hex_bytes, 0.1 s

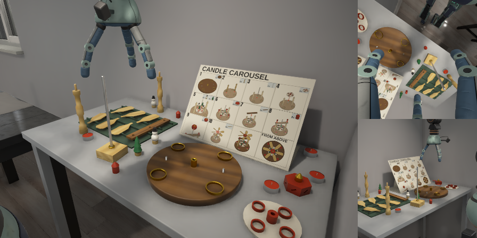R -125 101 516, 0 100 0, -83 0 55, 142, tips 0 -82 147, 71 41 147, -71 41 147. Base. Camera 399, 0 40 92, 100 -1 0

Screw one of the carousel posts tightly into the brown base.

8008008008008008000008008008008008008008008008008FF89E7FF
